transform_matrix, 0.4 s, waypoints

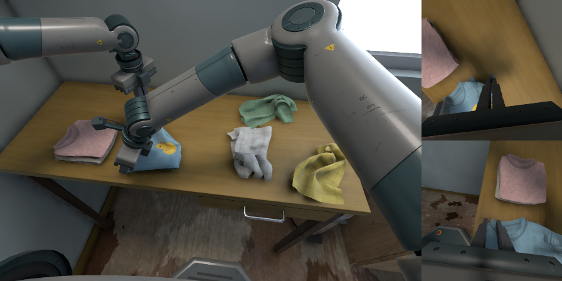R 417 311 858, 0 45 -89, 100 0 0, 25. L 620 296 906, 0 0 -100, 91 -42 0, 4. Base. Head 7 53. Camera 129 11 1414, 60 7 -80, 12 -99 0
right matrix: 0.002 1.000 -0.004 0.417 0.891 0.000 0.454 0.311 0.454 -0.004 -0.891 0.858; gripper: 0.025
left matrix: 0.423 0.906 0.001 0.620 0.906 -0.423 -0.001 0.296 0.000 0.002 -1.000 0.906; gripper: 0.004
base: 0.000 0.000 0.000
head: 0.122 0.920

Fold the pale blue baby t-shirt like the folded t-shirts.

right matrix: 0.002 1.000 -0.004 0.418 0.891 0.000 0.454 0.311 0.454 -0.004 -0.891 0.855; gripper: 0.021
left matrix: 0.423 0.906 0.001 0.620 0.906 -0.423 -0.002 0.296 -0.001 0.002 -1.000 0.905; gripper: 0.005
head: 0.120 0.919
